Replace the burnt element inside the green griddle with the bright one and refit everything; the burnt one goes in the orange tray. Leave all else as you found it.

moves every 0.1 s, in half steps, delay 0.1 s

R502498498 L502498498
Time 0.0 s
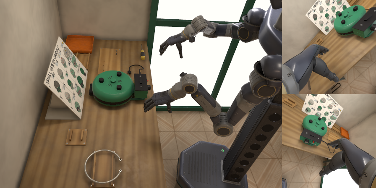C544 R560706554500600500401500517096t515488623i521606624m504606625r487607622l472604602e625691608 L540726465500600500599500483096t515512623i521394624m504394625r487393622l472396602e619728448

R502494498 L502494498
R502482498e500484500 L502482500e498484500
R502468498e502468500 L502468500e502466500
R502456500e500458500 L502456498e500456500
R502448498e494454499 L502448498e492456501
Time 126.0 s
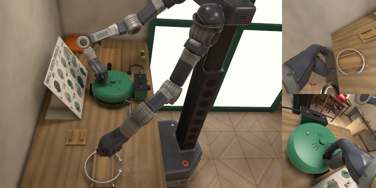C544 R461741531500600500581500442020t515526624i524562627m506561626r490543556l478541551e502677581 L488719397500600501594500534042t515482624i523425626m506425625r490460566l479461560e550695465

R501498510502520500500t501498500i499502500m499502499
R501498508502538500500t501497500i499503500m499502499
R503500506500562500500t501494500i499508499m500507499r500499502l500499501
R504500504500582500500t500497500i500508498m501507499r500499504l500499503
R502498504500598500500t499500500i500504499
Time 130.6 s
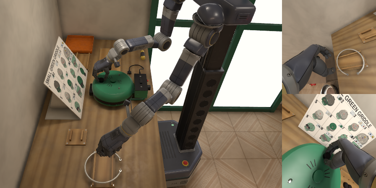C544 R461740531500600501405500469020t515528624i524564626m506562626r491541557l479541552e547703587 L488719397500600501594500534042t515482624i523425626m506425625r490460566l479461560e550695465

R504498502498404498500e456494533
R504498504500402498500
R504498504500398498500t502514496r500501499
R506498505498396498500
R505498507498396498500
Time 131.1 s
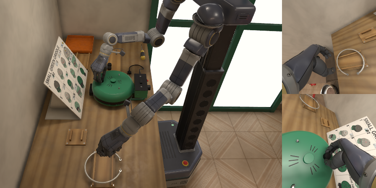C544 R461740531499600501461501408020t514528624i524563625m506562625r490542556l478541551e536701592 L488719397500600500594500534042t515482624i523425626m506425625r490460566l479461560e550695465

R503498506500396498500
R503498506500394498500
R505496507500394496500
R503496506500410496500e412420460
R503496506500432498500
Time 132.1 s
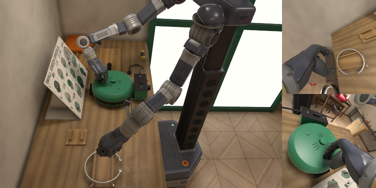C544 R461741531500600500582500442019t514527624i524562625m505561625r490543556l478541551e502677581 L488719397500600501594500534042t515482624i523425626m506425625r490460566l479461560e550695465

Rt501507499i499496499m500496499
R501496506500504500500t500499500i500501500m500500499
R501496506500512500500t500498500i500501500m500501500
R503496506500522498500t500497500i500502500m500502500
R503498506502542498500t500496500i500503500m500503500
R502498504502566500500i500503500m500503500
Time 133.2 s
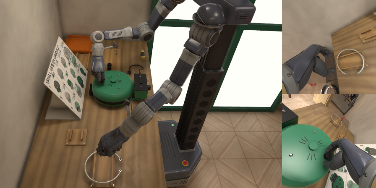C544 R461741532500600501504501400030t514523624i524567626m505568625r490543556l478541551e524696593 L488719397500600500594500534042t515482624i523425626m506425625r490460566l479461560e550695465

R502498500500606500500
R502498498498604502500m500498500e571518482
R502498500500600502500e556510470
R502500502500598500500m500501500r500500501e534504464
R502500502500598500500i500501500m500502500l500500501e515500459
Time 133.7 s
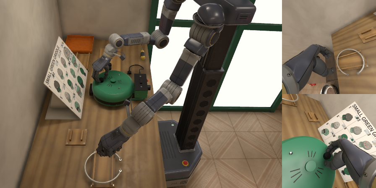C544 R461740531500600500413500451030t514523624i524568626m505567625r490543556l478541551e547703588 L488719397500600500594500534042t515482624i523425626m506425625r490460566l479461560e550695465

R502500500502598500500
R502500500502602498500m500501500e472488446
R500500500500606500500t501501500m500501500r500498503l500500501
R502500498500608500500r500498504l501498505
R502500500502608498500m501501500r500499503l500499504
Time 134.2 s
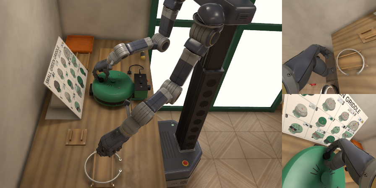C544 R461740532500600499406500535031t514523624i524569626m505569625r490542558l478541552e543701577 L488719397500600500594500534042t515482624i523425626m506425625r490460566l479461560e550695465

R502498500502608498500r500500502
R504496500500600498500i500501500r500500502l500500502
R504496500500580500500
R504498502500556500500r500500502
R504498504500528498500r500500502l501500501
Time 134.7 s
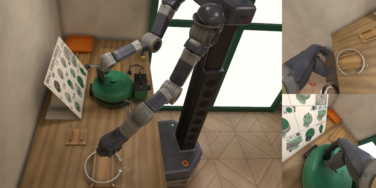C544 R461741531500600500473500596032t515523624i524570626m506570625r490541562l478540557e529688556 L488719397500600500594500534042t515482624i523425626m506425625r490460566l479461560e550695465

Rr500500502l501500501
Rr500500502l500500501
Rr500500502
Rt500505500i500494500m500495500l500499501
hold
R502498502500498502500i500494500m500495500
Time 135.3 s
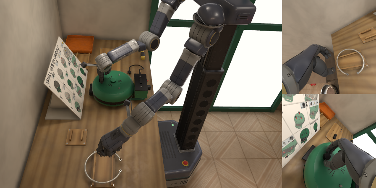C544 R461740531501600500486500599027t515525624i524567626m506567625r490540566l478539559e526685554 L488719397500600500594500534042t515482624i523425626m506425625r490460566l479461560e550695465

R502498502t501499500i500494500m500495500
R502500502500498500500i500498500m500495500
R502498502500496500500m500495500
R502498502500496500500t501506499i499495499m500499499
R502500502500494500500t501512498i499492498m500496498r500500498l501500498
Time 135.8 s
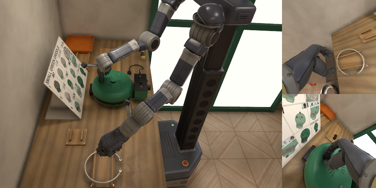C544 R461740532500600500483500599023t515525624i524563626m506562626r490540566l478539559e527686554 L488719397500600500594500534042t515482624i523425626m506425625r490460566l479461560e550695465

R502498502498488500500t501514497m500496497r500500497
R502498502498474500500i499492498m499494498r500500497l501501497
R502498502500458500500r500500497
R502498502500440500500i498491497r500500497l501500498
R502498502500422500500m500495498r500500497l500500498
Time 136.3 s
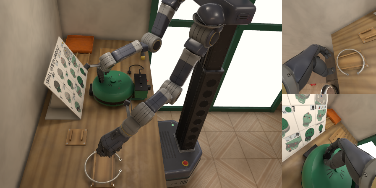C544 R461740531501600500458500591020t515527624i524562626m506561625r490540562l479540556e533693561 L488719397500600500594500534042t515482624i523425626m506425625r490460566l479461560e550695465

R502498502500408500500t500513497r500500497l500500498
R502498500500400500500t500515496i499490497m500495498l500500498
R504498500498396500500t500517495i499489496m500494497r500501497l500501498
R504498502498396500500t500517495i498488496m500493497l500501498
R504498502498398500500
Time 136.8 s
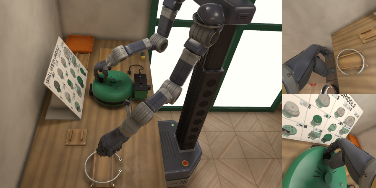C544 R461740531501600500405501531019t515528624i525563626m506561625r490540559l479540553e543701577 L488719397500600501594500534042t515482624i523425626m506425625r490460566l479461560e550695465

R504498502498400502500r499501499l500501499e515508544
R504498502498402502500l500501499e493502541
R504498502500404500500e472498537
R504498502500404498500i498487496m500491496r500501499e452492531
R506498505498402498500
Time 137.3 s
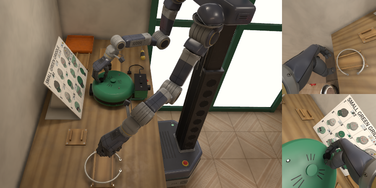C544 R461740531500600501425501434019t514528624i524563626m506562625r490542557l478542551e542703591 L488719397500600501594500534042t515482624i523425626m506425625r490460566l479461560e550695465

R506498505498398498500
R506498505500396498500
R504498504500396498500t503516496
R503498506500396498500
R503498506500396496500
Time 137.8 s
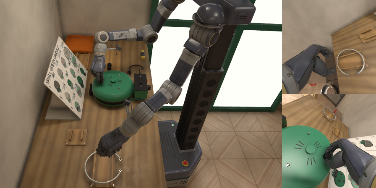C544 R461740531499600501503501400019t513528624i524562626m507562625r490542556l478542551e525696592 L488719397500600500594500534042t515482624i523425626m506425625r490460566l479461560e550695465

R503498506500396496500e397418464
R503496506500412498500
R503496508500436498500t504517495m499493497
R503496508500464498500
hold
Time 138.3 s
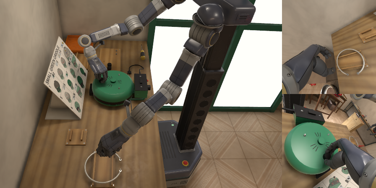C544 R461740531499600500578501437019t514528624i524562626m506561625r490542556l478542551e503679583 L488719397500600500594500534042t515482624i523425626m506425625r490460566l479461560e550695465

hold
Rt503515496i498490497m500494498
R501496508502506498500t501506499i499496499m500497499
R501496508502516498500t500499500i500501500m500501500
R503498506500528500500t500498500i500501500m500502500
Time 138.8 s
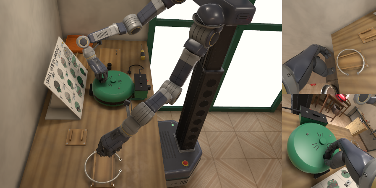C544 R461740531500600500581500441020t514528624i524562626m506562625r490542556l478542551e502677582 L488719397500600500594500534042t515482624i523425626m506425625r490460566l479461560e550695465

R503498506500552500500t501497500i500502500m500502500
R501498506500576500500t501496500i500504500m500503500e553554548
R502498504500594500500t501496500i500507499m500506499r500500503l500499503
R502498502500602500500t501499500i500505499m500505499r500499504
R502498502500606500500t501501500r500497504l501498506
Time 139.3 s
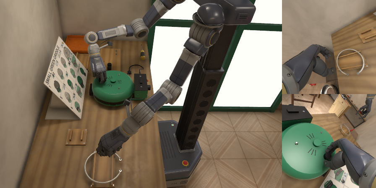C544 R461740531500600501526501403032t514522624i524569626m506569625r490542558l478541553e520694594 L488719397500600500594500533042t515482624i523425626m506425625r490460566l479461560e550695465

R502498502500606500500m500501500r500499505l500499503
R502498502500606500500m500499500r500499505l500500503
R500498498500606500500r500500504l500500502
R500498498500602502500e566518471
R502498500500598502500r500500502e551512462
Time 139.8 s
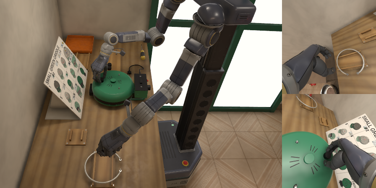C544 R461740531501600500431501427032t515523624i524570625m506570625r490540565l478540558e543703591 L488719397500600500594500534042t515482624i523425626m506425625r490460566l479461560e550695465

R504500502500598500500r500500501l501500501e529504461
R502500500502598500500e507498457
R502500498502600500500
R502500498502604500500l500499501
R500500500502606500500
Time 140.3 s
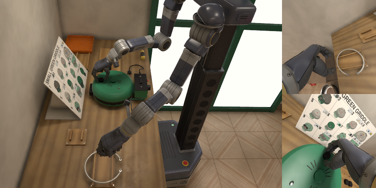C544 R461740532500600499401500514032t515523624i524570625m506570625r490540566l479540559e544702580 L488719397500600500594500534042t515482624i523425626m506425625r490460566l479461560e550695465

R500498500500608500500
R502498498500608498500
R504498498500606498500
R504496498502592498500
R504496500502572498500
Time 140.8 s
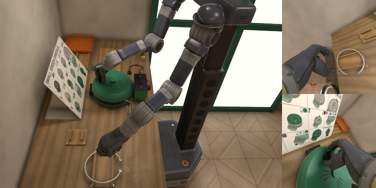C544 R461741532499600499459500591032t515523624i524570625m506570625r490540566l479539560e529690559 L488719397500600500594500534042t515482624i523425626m506425625r490460566l479461560e550695465

R504496500500544498500
hold
R504498504500504500500
hold
Rt500501500
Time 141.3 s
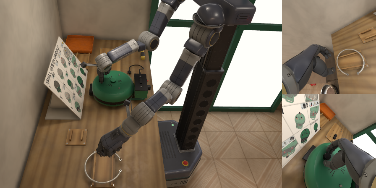C544 R461740532500600500486500599032t515523624i524570625m506570625r490540566l479539560e526686554 L488719397500600500594500534042t515482624i523425626m506425625r490460566l479461560e550695465

Rt500505500i500495500m500496500
R502500502498498500500t500505500
R502498502t500501500i500495500m500496500
R502498502500498500500t500499500i500495500m500496500
Ri500495500m500496500
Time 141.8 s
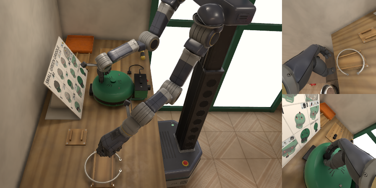C544 R461740531500600500485500599025t515525625i524564625m506565625r490540566l479539560e526686555 L488719397500600500594500534042t515482624i523425626m506425625r490460566l479461560e550695465

R502500502500496500500i500497500m500496500
R502500502500494500500i499501500m500495500
R502498502500492502500t500505499i499497499m500499499
R502498502500482502500t501512497i499494498m500497498r500500498l500501498
R502498502500468500500t501515496i499493498m500496497r500500497l501500497
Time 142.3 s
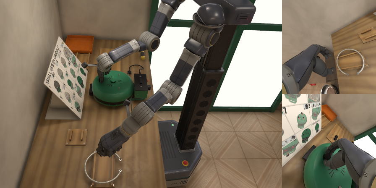C544 R461740531500600500479500598022t515525625i524563625m506562625r490540566l479539560e527687555 L488719397500600500594500534042t515482624i523425626m506425625r490460566l479461560e550695465

R502498502500450500500t501513497i499493498r500500497l501501497
R502498502498432500500m500495498r500500497l501501497
R502498502498416500500r500500497
R502498502500404500500i499492498r500500497l500500498
R504498502500398500500t500513497r500500497l500500498
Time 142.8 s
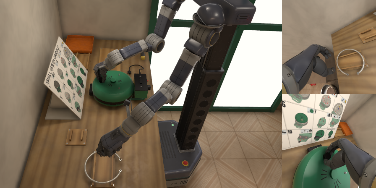C544 R461740531501600500426501567020t515527624i524563625m506562625r490540561l479540555e535697567 L488719397500600500594500534042t515482624i523425626m506425625r490460566l479461560e550695465

R504498502500396500500t500515497i498491498m500494498l500500498
R504498502500398500500t500516496i498490497m500493497r500501497l500501498
R504498502500400500500i498489497l500501498
R502498502498402500500i498488496e509504541
R504498502498404500500m500491496r500501499l500501499e485500541
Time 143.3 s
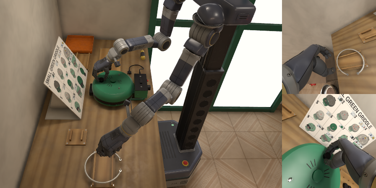C544 R461740531501600501406501467020t515528624i524563626m506563625r490541557l478541552e547703587 L488719397500600501594500534042t515482624i523425626m506425625r490460566l479461560e550695465

R504498502498404500500e464494536
R504498504498402500500
R504498504500400498500r499501499e431482520
R504498504500398498500
R503498506500396498500
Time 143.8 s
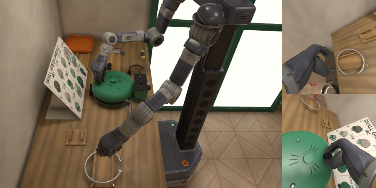C544 R461740531499600501462501407020t514528624i524563626m506563625r490542556l478542551e537701593 L488719397500600500594500534042t515482624i523425626m506425625r490460566l479461560e550695465

R503498506500394498500
R503498506500394498500
R503498506500396496500t503515496r500501500
R503498506500402496500
R503496506500422498500
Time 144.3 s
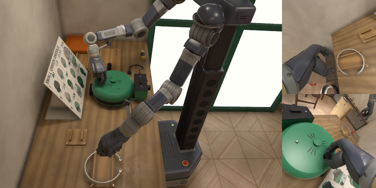C544 R461740531499600500557501418019t514528624i524563625m506562625r490543556l478542551e511687590 L488719397500600500594500534042t515482624i523425626m506425625r490460566l479461560e550695465

R503496508500446498500
R503496508500472498500
hold
hold
R501496508502504498500t503514496i499491497m499493497
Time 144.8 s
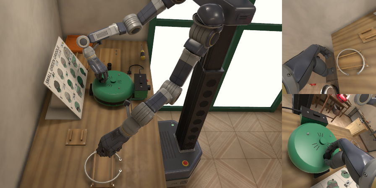C544 R461740531499600500582500442020t514528624i524562625m506562625r490543556l478542551e502677582 L488719397500600501594500534042t515482624i523425626m506425625r490460566l479461560e550695465

R501496506502508498500t501506499i499496499m500497499
R501496506500516500500t500499500i500501500m501500500e502506514
R503498506500528500500t500498500i500502500m501502500
R501498506500552498500t501497500i500503500m500502500
R501498506500576498500t501496500i500504500m500503500
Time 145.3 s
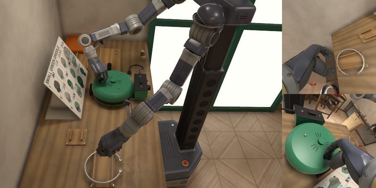C544 R461740531500600500566500425025t514526625i524565626m507565625r490543556l478542551e506682587 L488719397500600501594500534042t515482624i523425626m506425625r490460566l479461560e550695465

R502498504500592500500t501497500i500505500m499504500r500498502l500499501
R502498502500602500500t501499500m499504499r500499504l501498505
R502498502500606500500r500497505l500499503
R502498500500606500500m500501500r500499506l501499505
R502498500500604500500l501499504
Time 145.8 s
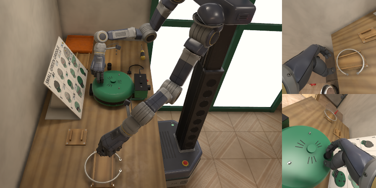C544 R461740532500600501486501401032t515523625i524570626m506571625r490540561l478540555e525697594 L488719397500600500594500534042t515482624i523425626m506425625r490460566l479461560e550695465

R502498500500602500500r500501503
R502498500500600502500r500500502l500500502e561518479
R502498498502598502500r500500502l500500501e548510467
R502500500502598500500e529504461
R502500500500596500500e509500457
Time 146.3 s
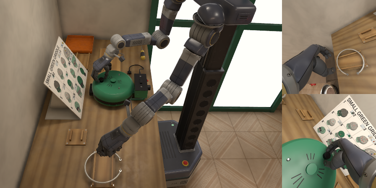C544 R461740532501600500410501456032t515523625i524570626m506570625r490540566l479539559e545703590 L488719397500600500594500534042t515482624i523425626m506425625r490460566l479461560e550695465

R502500498500598500500e490494449
R502500498502604500500
R502500498502606498500
R502498498502608498500
R502496498502608500500
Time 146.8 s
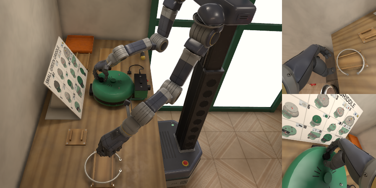C544 R461740532500600499419501559032t515523625i524570626m506570625r490540566l479539559e539699572 L488719397500600500594500534042t515482624i523425626m506425625r490460566l479461560e550695465

R504496500502608500500
R504496500500594498500t500501500
R504496498500572498500
R504498498500546498500
R504498500500520498500
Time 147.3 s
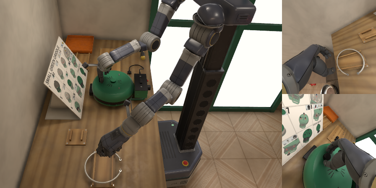C544 R461740531500600500480500598032t515524625i524570626m506570625r490540566l479539559e528688556 L488719397500600500594500534042t515482624i523425626m506425625r490460566l479461560e550695465

hold
hold
hold
R502498502t500506500i500494500m500495500
hold
R502498502500498502500t500502500i500494500m500495500
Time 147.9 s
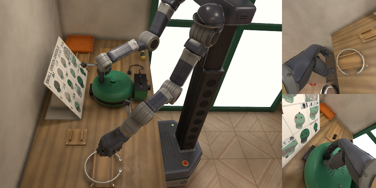C544 R461740531500600500485500599027t515526625i524567626m506568625r490540566l479539559e526686554 L488719397500600500594500534042t515482624i523425626m506425625r490460566l479461560e550695465

Rt500500499i500494500m500495500
R502500504500498500500i500499499m500495500
R502500504500496500500m500495500
R502498502500494500500t501502500i499497500m500500499
R502498502500490500500t501510498i499493499m500498498r500500499
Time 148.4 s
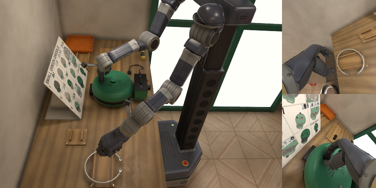C544 R461740532500600500482500598023t515524624i524564625m506561626r490540566l479539559e526686555 L488719397500600500594500534042t515482624i523425626m506425625r490460566l479461560e550695465

R502498502498476500500t501515497i499491498m500496498r500500497l501500497
R502498502498462500500i499493498
R502498502500444500500i499492498m500495499r500500497
R502498502500426500500m500495498r500500497l501500498
R502498502500410500500l500500498
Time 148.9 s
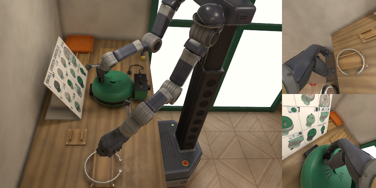C544 R461740531501600500448500585020t515527624i525562626m506562625r490540563l479539556e534695565 L488719397500600501594500534042t515482624i523425626m506425625r490460566l479461560e550695465

R502500502500400500500t501514497i498491497r500500497l500500498
R504500502500396500500t501515496l500500498
R504498502498396500500t501516495i498490496m500494497r500501497l500501498
R504498502498398500500t500516495i498488496m500493497l500501498
R504498502500400502500r500501498e521508545
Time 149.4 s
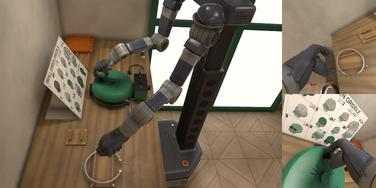C544 R461740531501600500400501506020t516528624i525563626m506562625r490541558l479540553e546703583 L488719397500600501594500534042t515482624i523425626m506425625r490460566l479461560e550695465

R504498502500400502500m499492497r500501498l500501499e497502542
R504498502498400500500l500501499e473498539
R504498504498400498500e451492537
R504498504500400498500r499501499
R504498504500400498500
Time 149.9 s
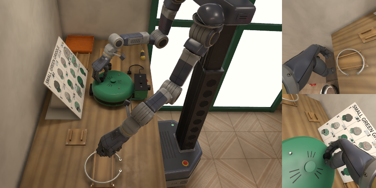C544 R461740531500600501438501422019t514529624i525563626m506563625r490542556l478541551e539702593 L488719397500600501594500534042t515482624i523425626m506425625r490460566l479461560e550695465

R506498505498398498500
R503498506498396498500
R503498506500394498500
R503498506500394498500t504515496i497488496r500501500
R503498506500396498500
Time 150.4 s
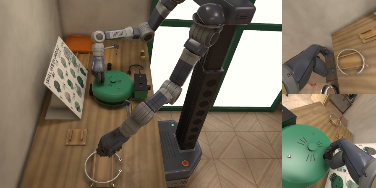C544 R461740531499600500531501405019t513528624i525562626m506563625r490542556l478541551e514690591 L488719397500600500594500534042t515482624i523425626m506425625r490460566l479461560e550695465

R503496506500412498500e416422456
R503496508502434498500
R501496508502460498500
hold
hold
